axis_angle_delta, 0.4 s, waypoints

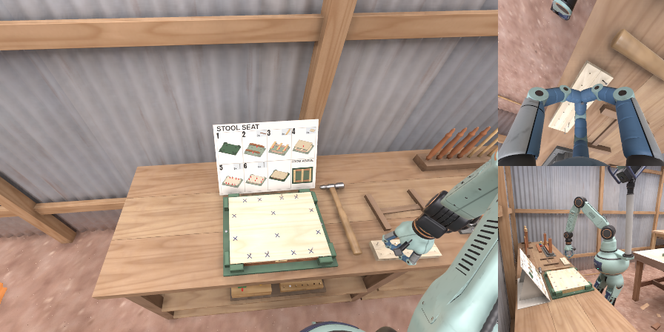R 273 -297 853, 0 0 -100, 100 -4 0, 0, tips 0 -5 131, 6 3 132, -6 3 132. Base. Head -5 48. Camera 48 204 1564, 67 -6 -74, -9 -100 0

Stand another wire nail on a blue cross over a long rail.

position: 0.0 -0.1 0.0; gripper: 1.6; thumb: 0.0 1.5 -1.4; index: -2.3 -1.2 -2.5; middle: 2.3 -1.3 -2.5
base: 0.0 4.3 0.0
